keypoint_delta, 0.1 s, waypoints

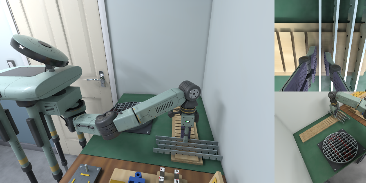R 197 520 584, 0 100 0, -23 0 -97, 15. Base. Camera 1444, -3 41 91, 100 7 0

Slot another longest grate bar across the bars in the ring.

R500499501497500484504500513 B500499500
